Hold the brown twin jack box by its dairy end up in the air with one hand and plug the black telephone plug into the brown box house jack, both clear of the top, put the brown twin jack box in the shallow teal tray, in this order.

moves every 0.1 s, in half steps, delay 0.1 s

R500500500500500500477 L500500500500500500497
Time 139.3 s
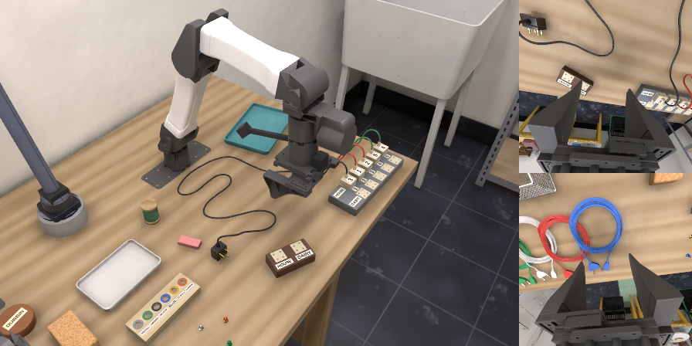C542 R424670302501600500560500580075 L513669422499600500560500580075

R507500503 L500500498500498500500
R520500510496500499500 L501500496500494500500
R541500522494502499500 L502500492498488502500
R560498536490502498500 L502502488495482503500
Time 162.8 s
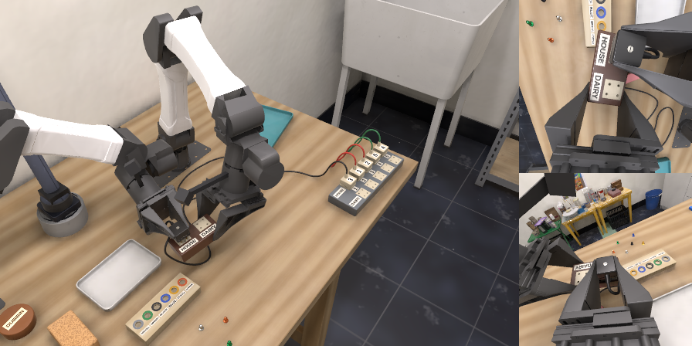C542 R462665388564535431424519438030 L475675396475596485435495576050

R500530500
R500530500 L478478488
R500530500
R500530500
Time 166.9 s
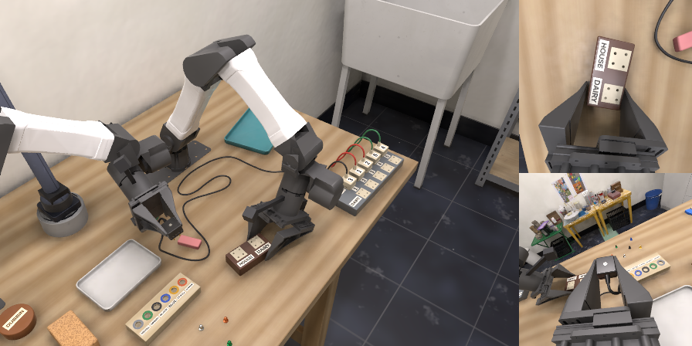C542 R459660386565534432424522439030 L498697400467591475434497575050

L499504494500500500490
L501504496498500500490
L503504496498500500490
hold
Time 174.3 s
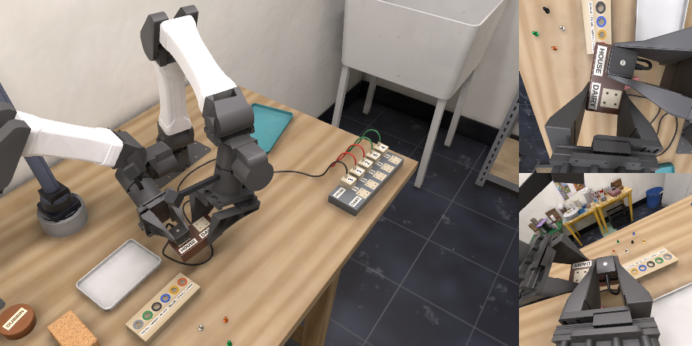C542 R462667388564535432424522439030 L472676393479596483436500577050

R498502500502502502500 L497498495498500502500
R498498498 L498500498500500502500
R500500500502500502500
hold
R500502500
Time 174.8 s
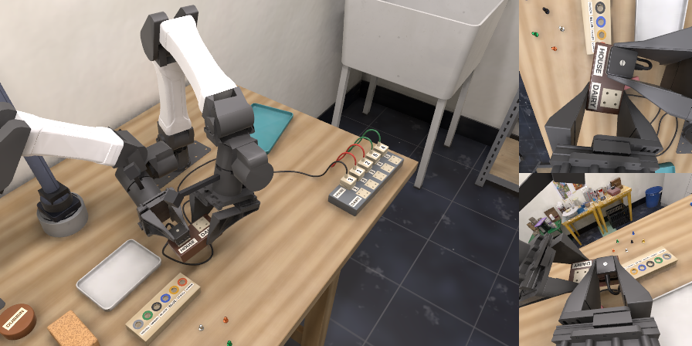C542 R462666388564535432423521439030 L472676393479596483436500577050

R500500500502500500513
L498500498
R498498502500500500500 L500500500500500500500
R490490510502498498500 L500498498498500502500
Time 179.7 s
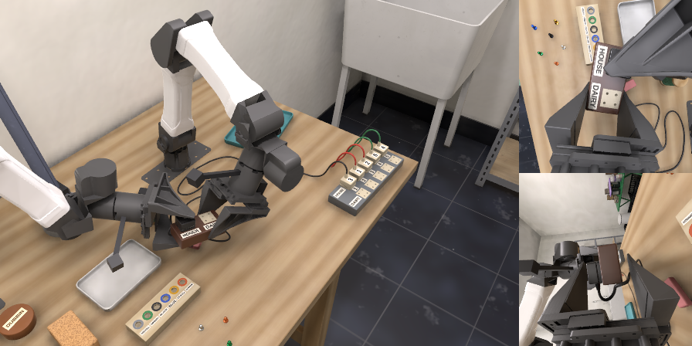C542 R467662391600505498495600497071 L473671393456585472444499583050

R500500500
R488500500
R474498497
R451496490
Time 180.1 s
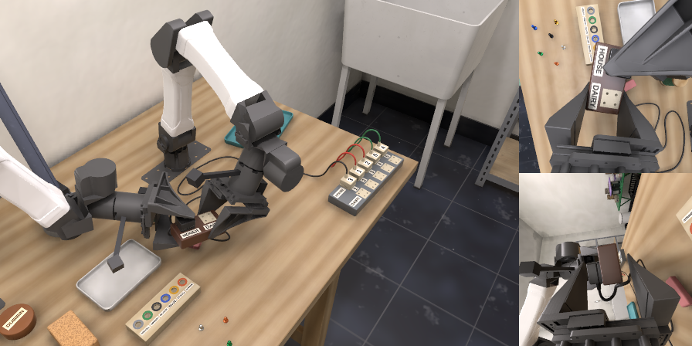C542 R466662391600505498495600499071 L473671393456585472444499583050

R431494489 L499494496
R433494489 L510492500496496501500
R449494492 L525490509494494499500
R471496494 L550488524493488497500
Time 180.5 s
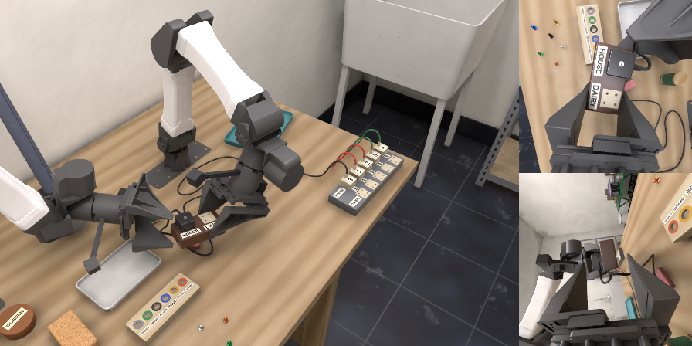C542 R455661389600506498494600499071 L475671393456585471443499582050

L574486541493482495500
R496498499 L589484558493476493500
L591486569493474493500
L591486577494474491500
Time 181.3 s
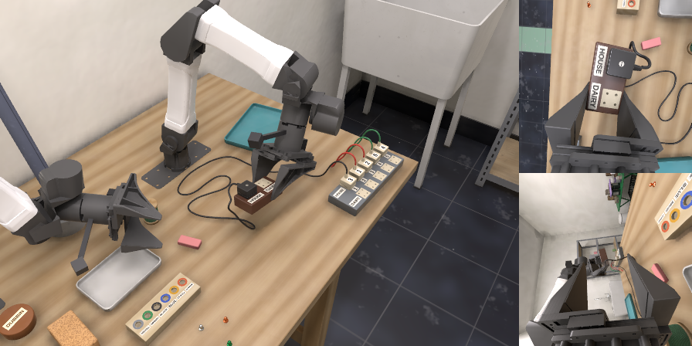C542 R452661389600506498494600499071 L505668417477587457423511563050

L557490605500474492500
L548490609500474492500
L541492612502474492500
L535492615502474492500
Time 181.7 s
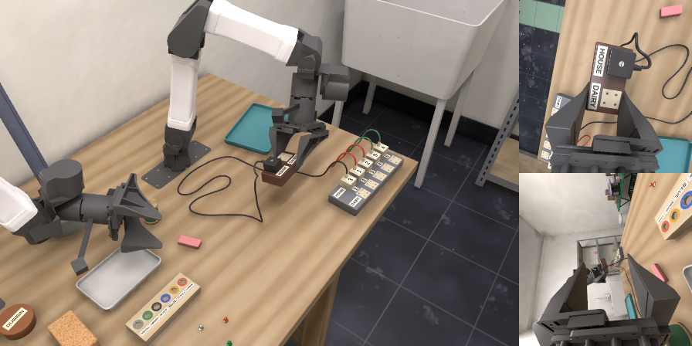C542 R452661389600506498494600499071 L516667437490589455414515548050

L528494618501474494500
L517496620503474494500
L509496622503474496500
L499500622503474496500
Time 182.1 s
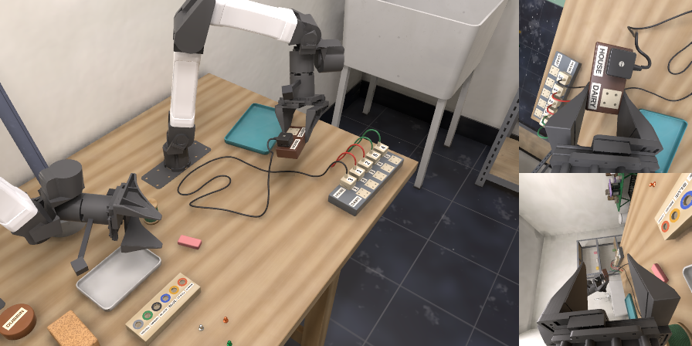C542 R452661389600506498494600499071 L521666457501590456408518535050

L491504620502474498500
L481508619504474501500
L473510617504474501500
L464514611502474502500
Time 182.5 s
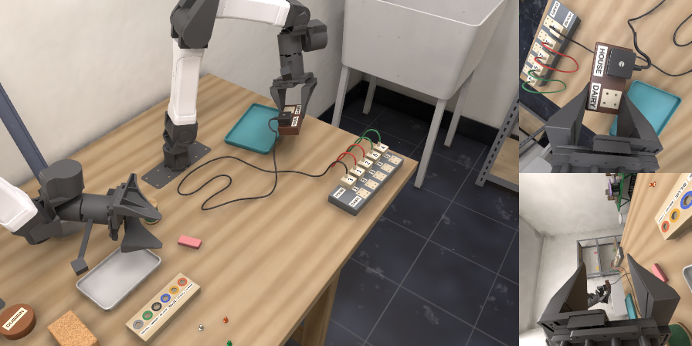C542 R452661389600506498494600499071 L520667480510591461404519520050

L457520608501474504500
L448528602501474506500
L443536595498474510500
L440554578493478515500
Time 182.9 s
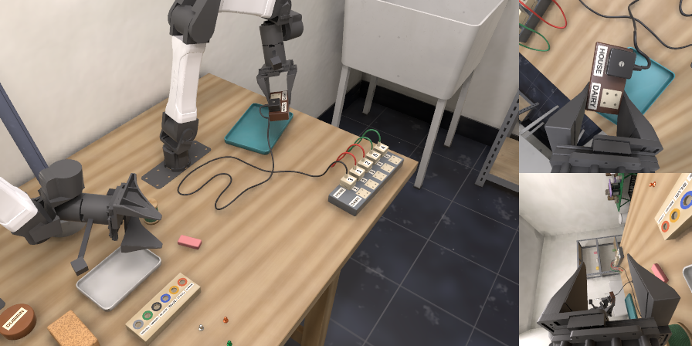C542 R452661389600506498494600499071 L511672502514593465401516502050

L444566558488482518500
L459564533488488518500
L473550513489494514500
L488528500492498509500
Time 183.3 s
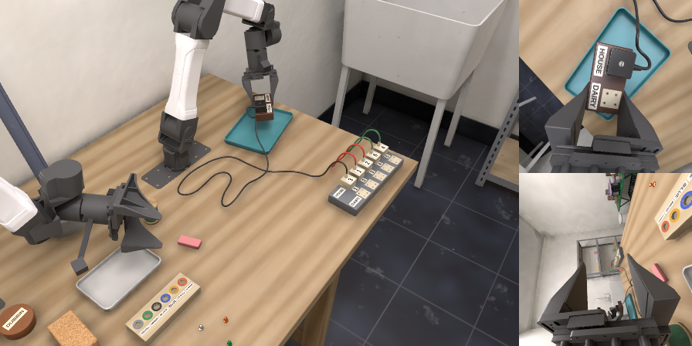C542 R452661389600506498494600499071 L502682512509592462401506492050

L494512497
hold
hold
L499502494
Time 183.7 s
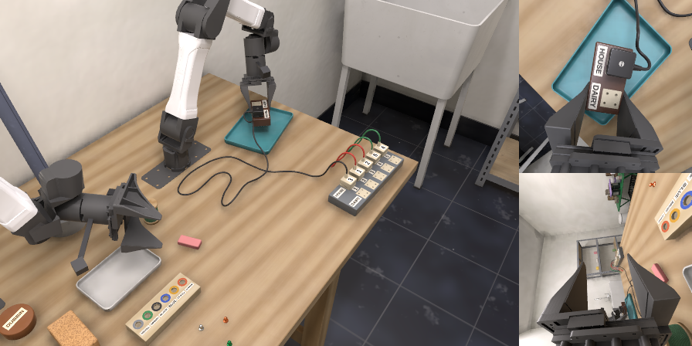C542 R452661389600506498494600499071 L501686513506591460400502491050

L500504490498498502500
L501508486497498504500
L501512482497498506500
L500518480497496506500
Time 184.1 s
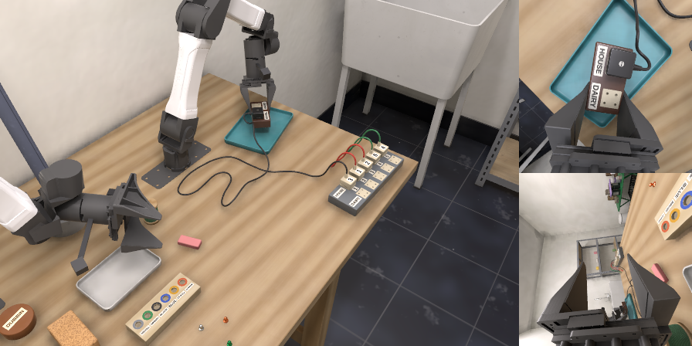C542 R452661389600506498494600499071 L501687512505591460400501490050

L500524480
L501526486
L502524490498498502500
L501518494
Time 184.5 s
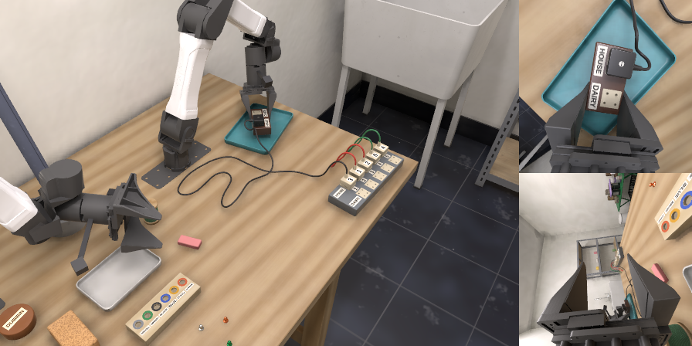C542 R452661389600506498494600499071 L501692509504591459401499489050

L499512496
hold
hold
L500504498500500500511
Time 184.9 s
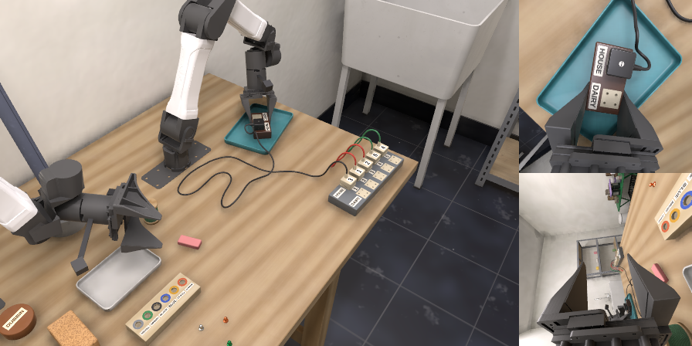C542 R452661389600506498494600499071 L501694509503591459401498488050

hold
L500504498
hold
L500502502
L500496502
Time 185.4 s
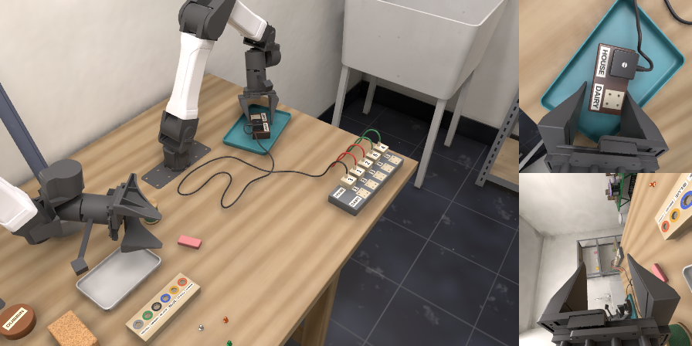C542 R452661389600506498494600499071 L501694508504591458401498488061

L500486502502500498505
L501466504503500496500
L501448504505502495504
L501428504505502493500
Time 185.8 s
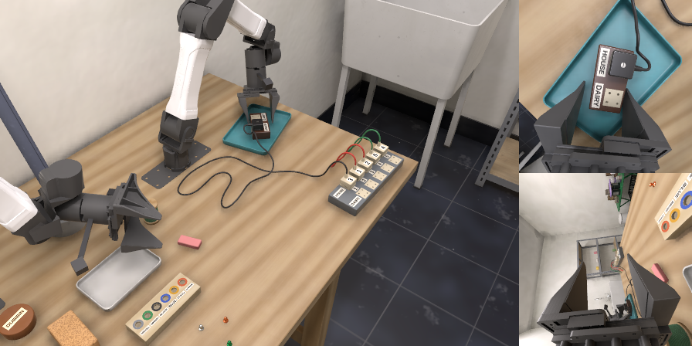C542 R452661389600506498494600499071 L501690509505591459401500488070

L499418504505500493500
L499418504505500493500
L499430504503500493500
L499448504503500494500
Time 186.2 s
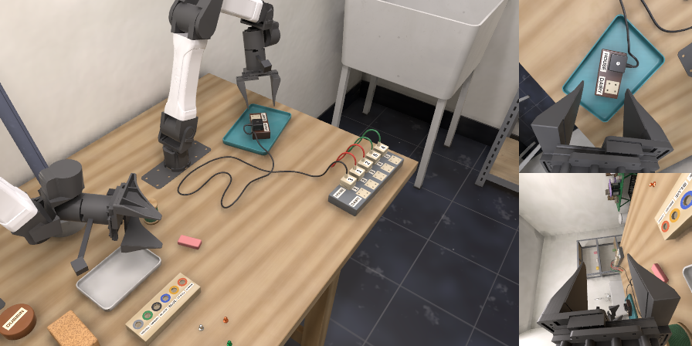C542 R452661389600506498494600499071 L501678510508592463401504488070

L500464502
hold
L500492500500502498500
hold
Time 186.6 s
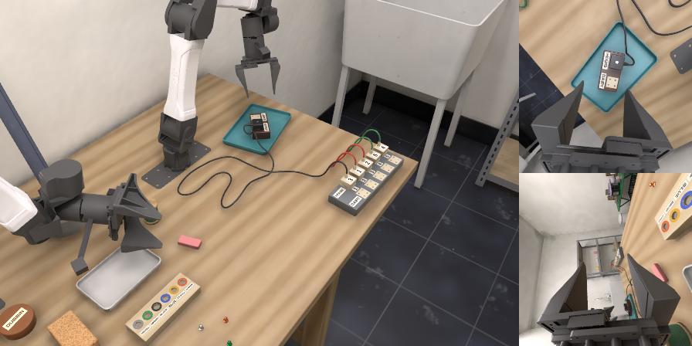C542 R452661389600506498494600499071 L501671510510593464401506488070

hold
hold
hold
hold
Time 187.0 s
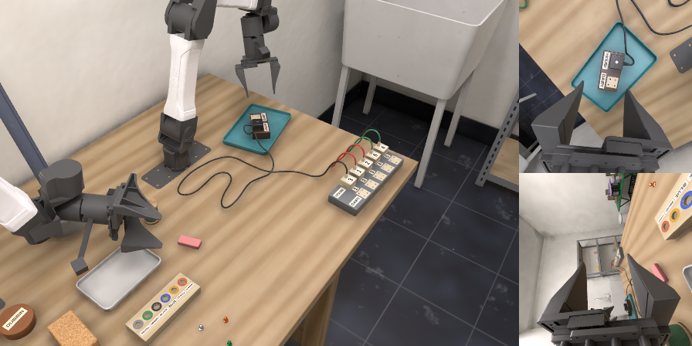C542 R452661389600506498494600499071 L501671510510593464401507489070

hold
hold
hold
hold
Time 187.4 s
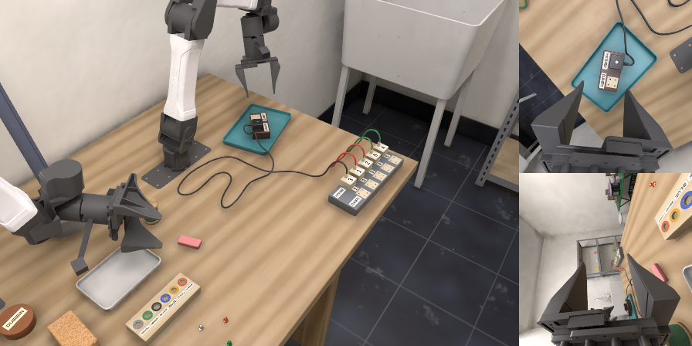C542 R452661389600506498494600499071 L501671510510593464401506489070

done
